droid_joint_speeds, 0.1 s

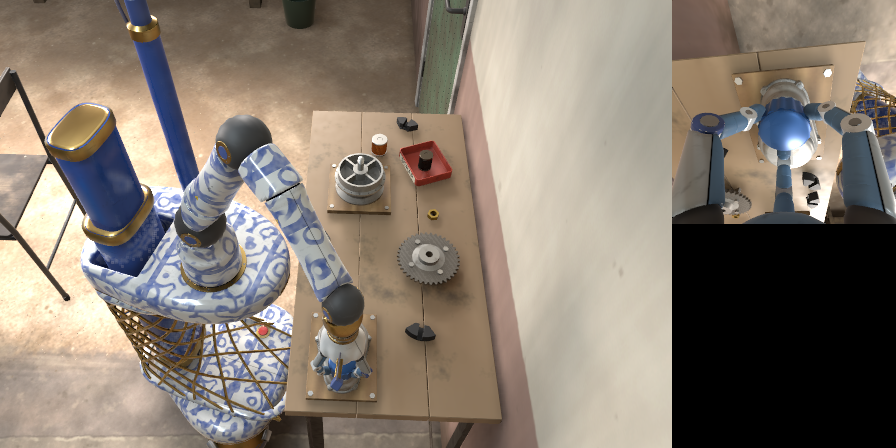R joints -3 21 -31 111 14 51 163, 445 -161 79, 1 0 -100, -95 32 -1, 51, tips 0 -32 146, 29 17 146, -30 17 146. Torso joints 463. Base. Camera 590 -625 1202, -20 57 -80, 95 32 0

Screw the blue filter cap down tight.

[-0.03, 0.00, -0.04, 0.00, 0.02, 0.01, 0.19, 0.75, 0.000, 0.000, 0.000, 0.000, 0.000, 0.000, 0.000, 0.000, 0.000, 0.000, 0.000, 0.000, 0.00]
